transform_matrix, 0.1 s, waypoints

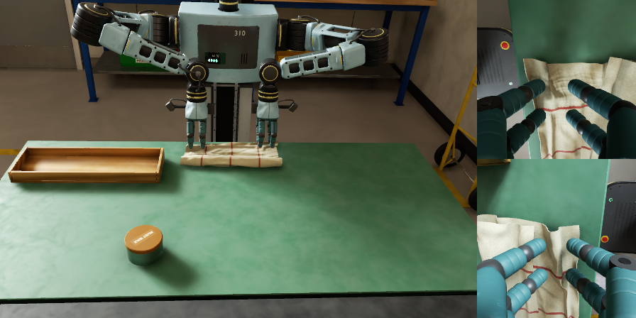R 342 -95 27, 17 0 -98, -98 1 -17, 20, tips 19 -18 131, 19 18 131, -19 18 131, -19 -18 131. L 332 119 27, 17 0 -99, 99 0 17, 22, tips 19 19 131, 19 -19 131, -19 -20 131, -19 19 131. Base. Camera 1448 -42 706, -83 6 -56, 4 100 4
right matrix: -0.006 -0.985 0.173 0.342 -1.000 0.006 -0.002 -0.095 0.001 -0.173 -0.985 0.027; gripper: 0.020; thumb: 0.019 -0.018 0.131; index: 0.019 0.018 0.131; middle: -0.019 0.018 0.131; ring: -0.019 -0.018 0.131
left matrix: 0.005 0.985 0.171 0.332 1.000 -0.005 0.000 0.119 0.001 0.171 -0.985 0.027; gripper: 0.022; thumb: 0.019 0.019 0.131; index: 0.019 -0.019 0.131; middle: -0.019 -0.020 0.131; ring: -0.019 0.019 0.131
base: 0.000 0.000 0.000

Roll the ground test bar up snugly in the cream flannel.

right matrix: -0.006 -0.987 0.161 0.341 -1.000 0.006 0.004 -0.095 -0.005 -0.161 -0.987 0.018; gripper: 0.021; ring: -0.019 -0.019 0.131
left matrix: 0.005 0.986 0.169 0.333 1.000 -0.003 -0.008 0.119 -0.007 0.169 -0.986 0.018; middle: -0.019 -0.020 0.132
